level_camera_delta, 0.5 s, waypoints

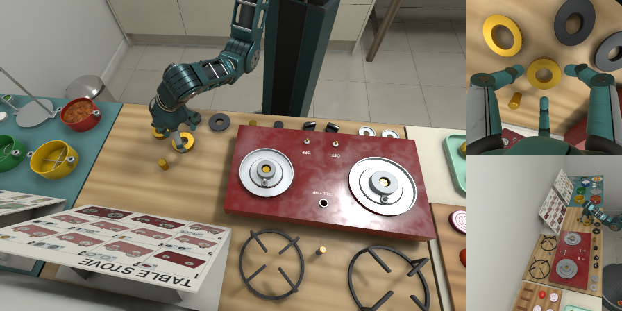R -210 610 423, 0 100 0, 97 0 -26, 77, tips 0 -47 152, 40 23 152, -40 23 152. Base. Camera 654, -7 87 49, 100 8 0

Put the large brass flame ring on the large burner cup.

R499526500500500500487t500510500i496498500m504498500
